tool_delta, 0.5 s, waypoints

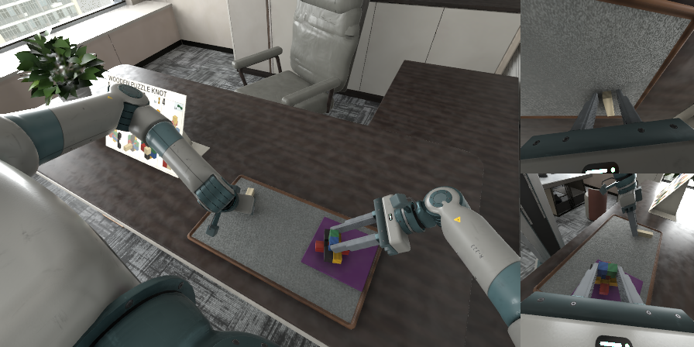R 148 656 390, -78 62 13, 16 0 99, 43. L -108 721 550, 13 87 48, -96 0 26, 44. Base. Camera 746, -5 72 70, 100 8 0

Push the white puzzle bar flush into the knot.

R499499502500500500496 L495496484503502505456 B500500500
